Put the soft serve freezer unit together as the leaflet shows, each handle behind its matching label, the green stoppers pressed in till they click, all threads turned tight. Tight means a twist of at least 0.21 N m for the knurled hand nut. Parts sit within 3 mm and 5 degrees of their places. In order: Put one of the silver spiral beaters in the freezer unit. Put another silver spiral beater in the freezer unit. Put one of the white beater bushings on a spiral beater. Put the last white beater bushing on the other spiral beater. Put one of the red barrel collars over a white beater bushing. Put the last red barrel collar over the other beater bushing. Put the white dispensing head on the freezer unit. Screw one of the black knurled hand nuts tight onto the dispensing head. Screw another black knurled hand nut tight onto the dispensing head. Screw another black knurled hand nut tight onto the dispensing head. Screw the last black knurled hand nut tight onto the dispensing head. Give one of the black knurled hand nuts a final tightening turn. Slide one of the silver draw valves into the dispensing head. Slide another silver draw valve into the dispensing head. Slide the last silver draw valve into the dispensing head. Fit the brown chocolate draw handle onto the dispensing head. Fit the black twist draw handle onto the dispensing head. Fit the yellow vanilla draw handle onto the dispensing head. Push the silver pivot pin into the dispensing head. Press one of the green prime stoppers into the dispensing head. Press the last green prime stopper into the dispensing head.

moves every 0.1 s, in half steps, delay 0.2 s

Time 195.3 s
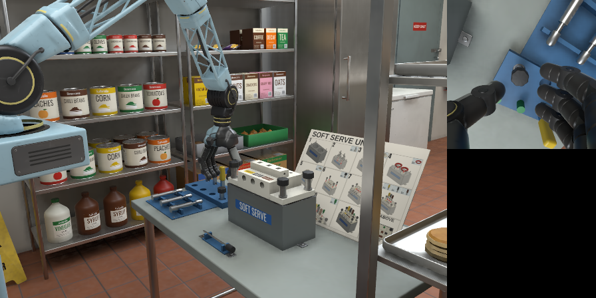C512 R492599585495600502413494548042t500466676i530532678m500532678r470531678e459436525

R502550501
R502554501503498499500t500502500i500499500m500498500r500499500
R502544501503498499500t500506500i500495500m500494500r500495500
R502530501t500509500i500492500m500491500r500492500
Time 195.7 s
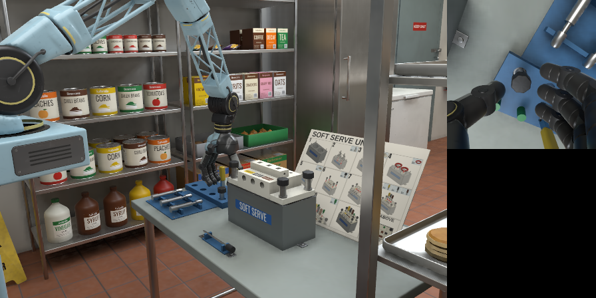C512 R492606585494600502412494547042t500466676i530532678m500532678r470531678e461440527

R502514501t500511500i500490500m500489500r500490500
Rt500510500i500489500m500494500r500489500
Rt500499500i500495500m500499499r500495500
Rt500498499i500495500r500495500
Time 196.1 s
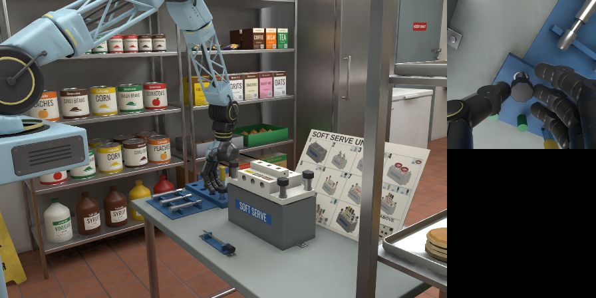C512 R492611586495600503412494546027t500475676i530523678m500525679r470523678e463445529

Rt500506498i500500499m500494498r500500499
Rt500512497i500498499m500492499r500498499
R500496500500498500500t500515495i500497498m500491498r500497498
R503474499500494500500t500513496i500497499m500489497
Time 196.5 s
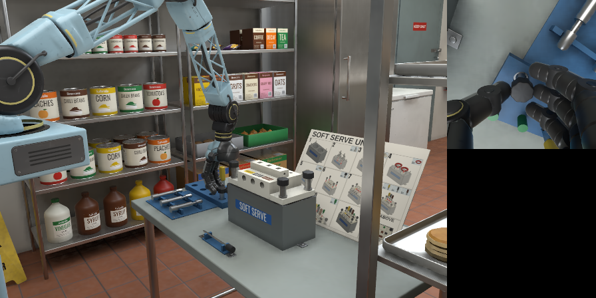C512 R492611586495600503412494546027t500475676i530518677m500525679r470518677e463445529

R508448495500488500500t500510496m500487496
R528418479500480500500t500509497m500486496r500499500
R551400462500472500500m500485496
R570394448499468502500e515442422
